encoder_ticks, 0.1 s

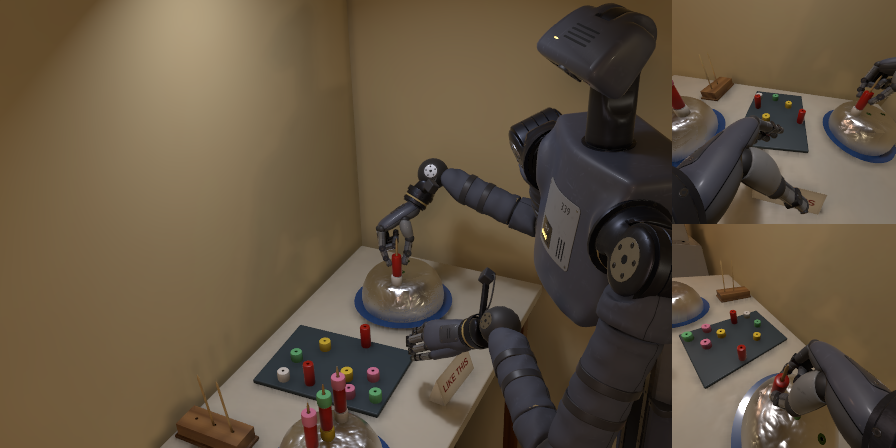R joints -23 25 52 106 72 -84 -21, 314 -481 953, 3 41 -91, 100 -7 0, 11, tips 15 27 125, 15 63 126, 7 43 69, -10 41 61, -21 40 55. L joints 22 11 -87 111 -11 -58 100, 271 -198 926, -15 -65 -75, -98 22 0, 96, tips 15 12 123, 21 -106 124, 4 -106 125, -13 -107 122, -28 -104 102. Torso joints 827. Camera 559 1065 1907, -6 -88 -48, -99 11 -7
1789,2329,2636,3251,2863,1093,1811,11,15,27,125,15,63,126,7,43,69,-10,41,61,-21,40,55,2304,2178,1061,3313,1922,1385,3187,96,15,12,123,21,-106,124,4,-106,125,-13,-107,122,-28,-104,102,827

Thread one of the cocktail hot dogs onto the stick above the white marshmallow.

1788,2339,2645,3256,2870,1083,1821,17,15,22,125,15,69,126,7,43,69,-10,41,61,-21,40,56,2304,2178,1061,3313,1923,1385,3187,96,15,12,123,21,-106,124,4,-106,125,-13,-107,122,-28,-104,102,827
